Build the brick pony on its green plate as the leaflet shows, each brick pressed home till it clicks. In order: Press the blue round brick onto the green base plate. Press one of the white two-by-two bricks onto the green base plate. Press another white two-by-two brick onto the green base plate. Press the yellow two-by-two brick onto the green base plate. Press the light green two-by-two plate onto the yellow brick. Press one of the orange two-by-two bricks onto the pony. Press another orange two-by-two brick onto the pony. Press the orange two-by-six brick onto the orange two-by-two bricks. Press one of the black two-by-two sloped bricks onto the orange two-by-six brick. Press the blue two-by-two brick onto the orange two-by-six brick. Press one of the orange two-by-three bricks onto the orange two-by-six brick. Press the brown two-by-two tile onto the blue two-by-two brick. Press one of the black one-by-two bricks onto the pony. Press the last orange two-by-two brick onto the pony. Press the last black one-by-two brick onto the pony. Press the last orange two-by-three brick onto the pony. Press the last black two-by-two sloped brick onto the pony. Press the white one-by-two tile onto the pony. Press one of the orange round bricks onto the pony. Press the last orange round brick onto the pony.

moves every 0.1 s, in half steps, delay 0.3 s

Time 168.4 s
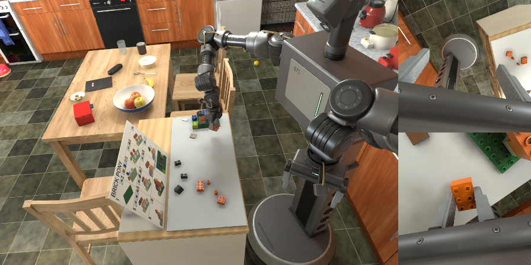C544 R503751522500600500546500589031e506651575 L560656349500600500415500552110e612584314

R498462567502462499500
R496470565502466499500
R497482560500470500500
R498504544500476500500
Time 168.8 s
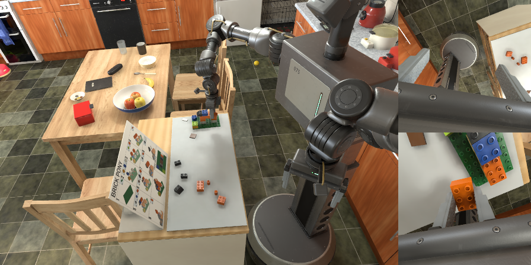C544 R503741535499600499519501598031e518644587 L560656349500600500415500552110e612584314

R498522524500482500500
R500526510
R498518501
R500508500501500502500
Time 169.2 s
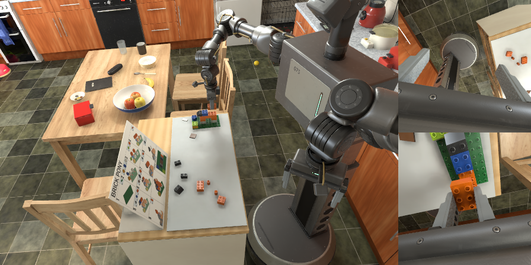C544 R502738547500600499498501600031e529642595 L560656349500600500415500552110e612584314

hold
hold
R500500500
hold
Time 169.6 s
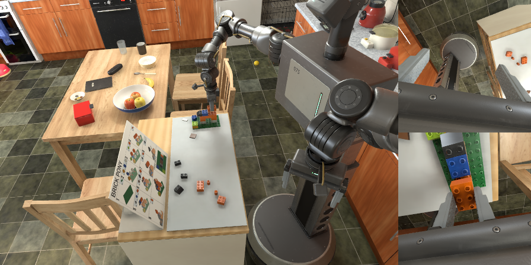C544 R502742548500600500493500600031e528643595 L560656349500600500415500552110e612584314

R499502498
R502506499
R503514500
R503520500
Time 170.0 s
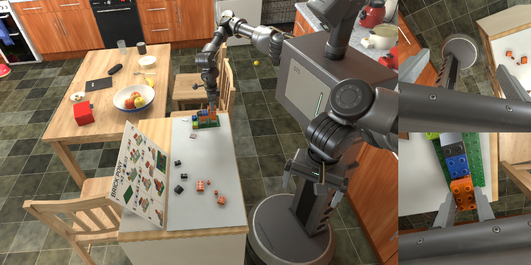C544 R502742549499600500493500600031e528643595 L560656349500600500415500552110e612584314

R500522500
R497520500
R496514498
R499510498
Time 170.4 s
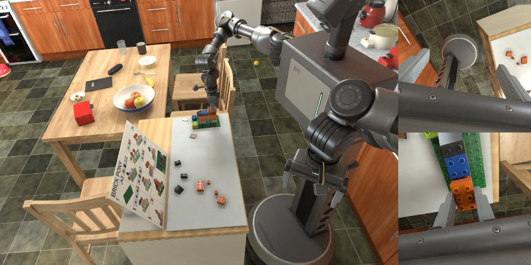C544 R502744548500600500493500600031e528644594 L560656349500600500415500552110e612584314

R500508500
R501510502
R501516502
R501524502
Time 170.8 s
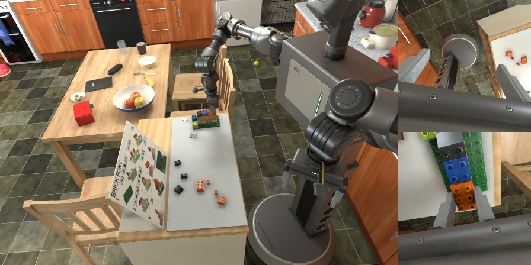C544 R502748548500600500493500600031e526645593 L560656349500600500415500552110e612584314

R501524502
hold
R501522502
hold
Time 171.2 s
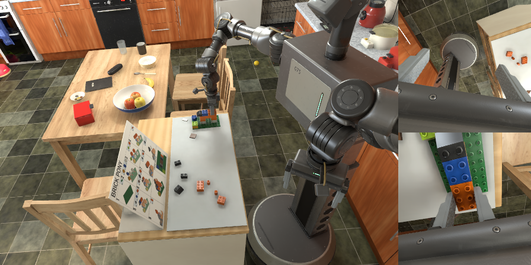C544 R502749548499600500493500600031e526645593 L561656349500600500415500552110e612584314

hold
R501512502
R501504502499500498511
R501502502
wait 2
